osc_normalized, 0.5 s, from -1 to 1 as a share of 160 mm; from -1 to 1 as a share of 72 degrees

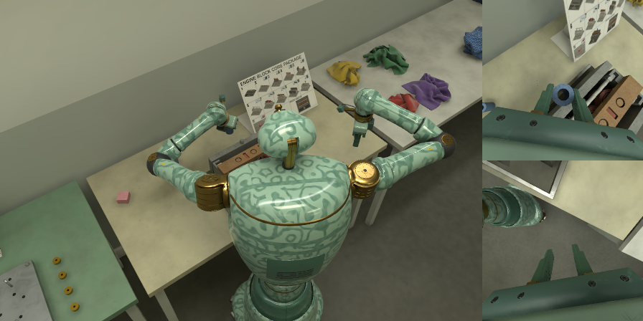R 346 -329 1107, 1 -1 -100, 93 -36 1, 36. L 546 170 1053, 52 -23 -82, -41 -91 -1, 35. Base. Camera -671 161 2221, 65 -2 -76, -8 -100 -4

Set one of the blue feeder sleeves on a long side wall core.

[0.000, 0.000, 0.000, 0.000, 0.000, 0.000, 0.35, -0.090, -0.266, -0.172, -0.002, -0.006, -0.064, 0.57, 0.000, 0.000, 0.000]
